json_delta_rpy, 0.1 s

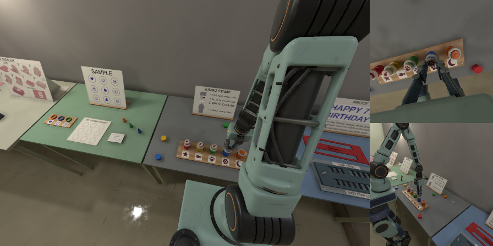R 349 -34 108, 0 0 -100, 1 -100 0, 25. Base. Camera -9 149 772, 57 11 -81, 19 -98 0

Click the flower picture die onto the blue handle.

{"arm": {"position": {"x": -0.5, "y": -0.1, "z": -3.0}, "grip": 0.16}}
